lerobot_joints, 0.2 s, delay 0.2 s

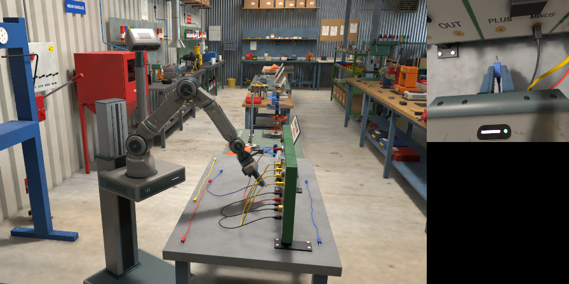R joints -25 37 1 109 -20 0 19, 610 275 91, 50 26 -82, 46 -89 0, 12. Torso joints 511. Base. Camera 1415 -1191 773, -58 77 -28, 80 60 0
{"j1.pos": -25.2, "j2.pos": 37.0, "j3.pos": 1.4, "j4.pos": 108.6, "j5.pos": -20.4, "j6.pos": -0.3, "j7.pos": 18.8, "grip.pos": 11, "t1.pos": 510.8, "forward.pos": 0.0, "left.pos": 0.0, "turn_left.pos": 0.0}

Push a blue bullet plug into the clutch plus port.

{"j1.pos": -21.6, "j2.pos": 41.3, "j3.pos": 5.0, "j4.pos": 100.5, "j5.pos": -21.3, "j6.pos": 3.5, "j7.pos": 17.4, "grip.pos": 0, "t1.pos": 510.8, "forward.pos": 0.2, "left.pos": 0.0, "turn_left.pos": 0.0}
